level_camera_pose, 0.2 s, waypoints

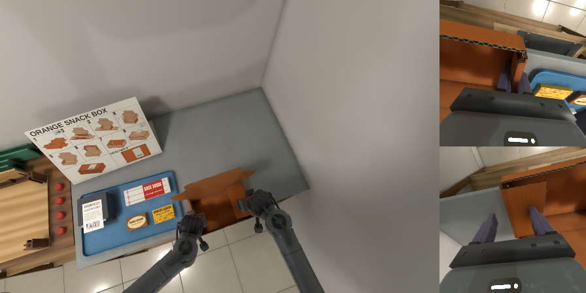R 115 892 121, -5 99 16, -95 0 -31, 70. L -103 954 51, -5 99 16, -95 0 -32, 13. Base. Head 12 68. Camera 976, 0 93 38, 100 0 0
R529723280495599516405500469070 L474738263495599516405500468013 B500500500 E500500

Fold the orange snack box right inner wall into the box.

R528730280495599516405500469057 L474740262495598517405500469000 E499500
